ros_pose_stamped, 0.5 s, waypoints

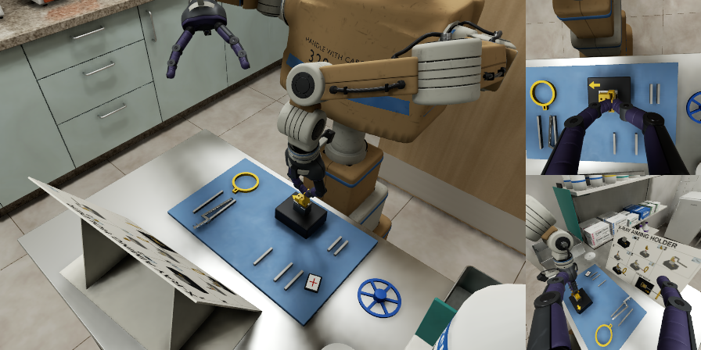R 412 -114 382, 57 66 -49, 72 -69 -10, 126, tips 0 -74 146, 0 74 147. L 342 103 127, -25 -6 -97, -2 100 -5, 0, tips 0 5 145, 0 -7 146. Base. Camera 864 452 768, -53 -49 -69, -68 74 0
right_pose: {position: {x: 0.4123, y: -0.1142, z: 0.3823}, orientation: {x: -0.805, y: -0.314, z: -0.444, w: 0.237}}
right_gripper: {position: 0.1261}
right_thumb: {thumb_x: 0.0000, thumb_y: -0.0744, thumb_z: 0.1461}
right_index: {index_x: 0.0000, index_y: 0.0736, index_z: 0.1467}
left_pose: {position: {x: 0.3421, y: 0.1026, z: 0.1272}, orientation: {x: 0.004, y: -0.992, z: 0.027, w: 0.124}}
left_gripper: {position: 0.0000}
left_thumb: {thumb_x: 0.0000, thumb_y: 0.0047, thumb_z: 0.1447}
left_index: {index_x: 0.0000, index_y: -0.0070, index_z: 0.1459}
base: {forward: 0.0000, left: 0.0000, turn_left: 0.000}

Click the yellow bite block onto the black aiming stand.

right_pose: {position: {x: 0.4124, y: -0.1143, z: 0.3823}, orientation: {x: -0.805, y: -0.314, z: -0.444, w: 0.236}}
left_pose: {position: {x: 0.3373, y: 0.1051, z: 0.1224}, orientation: {x: 0.001, y: -0.995, z: 0.047, w: 0.088}}
left_thumb: {thumb_x: 0.0000, thumb_y: -0.0209, thumb_z: 0.1279}
left_index: {index_x: 0.0000, index_y: 0.0319, index_z: 0.1169}
base: {forward: 0.0003, left: 0.0001, turn_left: 0.000}
